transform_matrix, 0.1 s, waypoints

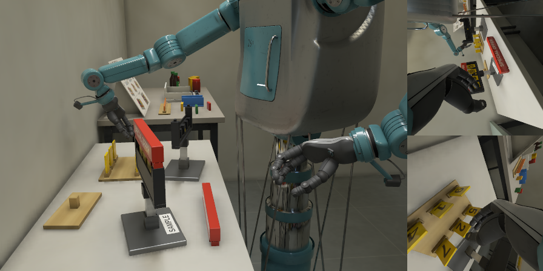R 440 -364 889, -33 50 -80, -46 -83 -33, 18, tips 15 30 125, 21 63 126, 4 63 125. L 236 342 944, 82 4 -58, -17 97 -17, 33, tips 15 -23 124, 21 -71 125, 4 -71 125. Base. Camera 610 893 1216, -33 -91 -26, -94 35 -1
right matrix: 0.827 -0.457 -0.329 0.440 -0.260 -0.828 0.497 -0.364 -0.499 -0.325 -0.803 0.889; gripper: 0.018; thumb: 0.015 0.030 0.125; index: 0.021 0.063 0.126; middle: 0.004 0.063 0.125
left matrix: -0.553 -0.169 0.816 0.236 -0.237 0.971 0.040 0.342 -0.799 -0.172 -0.577 0.944; gripper: 0.033; thumb: 0.015 -0.023 0.124; index: 0.021 -0.071 0.125; middle: 0.004 -0.071 0.125
base: 0.000 0.000 0.000

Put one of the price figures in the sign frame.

right matrix: 0.902 -0.096 -0.421 0.467 0.040 -0.952 0.303 -0.365 -0.431 -0.290 -0.855 0.895; middle: 0.004 0.063 0.126
left matrix: -0.557 -0.168 0.814 0.236 -0.234 0.971 0.040 0.342 -0.797 -0.168 -0.580 0.944; thumb: 0.016 -0.023 0.124; middle: 0.004 -0.072 0.125
base: 0.000 0.001 0.000
